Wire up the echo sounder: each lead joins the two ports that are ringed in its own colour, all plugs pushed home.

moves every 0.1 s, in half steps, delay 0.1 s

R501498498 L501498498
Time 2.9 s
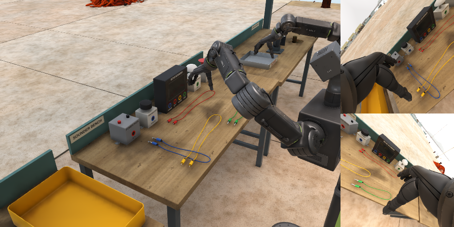C530 R621641643500600500425500566081t513490603i518589604m503590605r489590602l476588586e710614609 L531642555500600500575500434081t513510603i518411604m503410605r489410602l476412586e562616466

R502494499 L501494498
R502484499e498486501 L501486498e499486502
R502470499e499470502 L502470499e499470502
R501454496e498454501 L503454497e499454502
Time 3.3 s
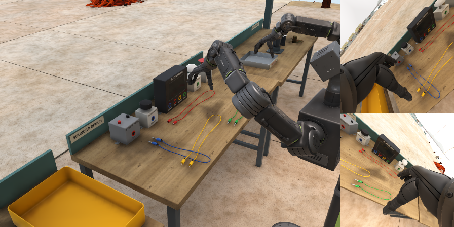C530 R621640643500600500425500566081t513490603i518589604m503590605r489590602l476588586e710614609 L531641555500600500575500434081t513510603i518411604m503410605r489410602l476412586e562615467

R501440496e496446499 L503440497e501446502
R501434496e494444498 L503434497e501444504
R501438498e496444499 L501438498e501446504
R502444499e498446499 L501444498e499448504
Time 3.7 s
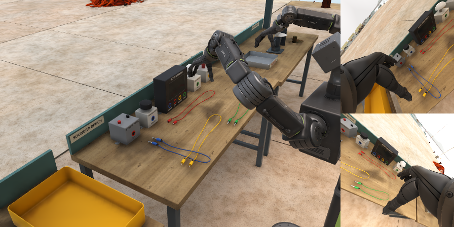C530 R621630642500600500425500566081t513490603i518589604m503590605r489590602l476588586e710605608 L531631555500600500575500434081t513510603i518411604m503410605r489410602l476412586e562607467

R502448499e498448501 L501448498e499448502
R502448499e498448501 L502448499e499448502
R501446498e498448501 L502446499e499448502
R501448496e498448501 L502448499e499448502
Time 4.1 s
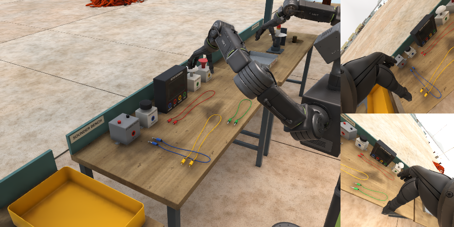C530 R621621643500600500425500566081t513490603i518589604m503590605r489590602l476588586e710596608 L531622555500600500575500434081t513510603i518411604m503410605r489410602l476412586e562597467

R501448496e498448501 L501448498e498448501
R502448499e498446499 L501448496e498448501
R502448499e498446499 L501448496e498448501
R502454499e499450502 L503456497e498450499
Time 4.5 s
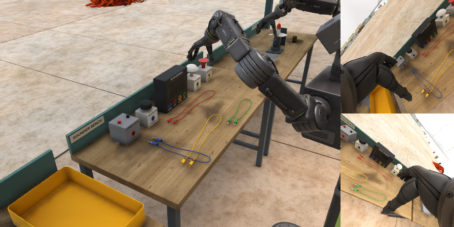C530 R621612643500600500425500566081t513490603i518589604m503590605r489590602l476588586e710587608 L531613555500600500575500434081t513510603i518411604m503410605r489410602l476412586e562589467

R501468496e501460504 L502468499e496460499
hold
L501494498
hold
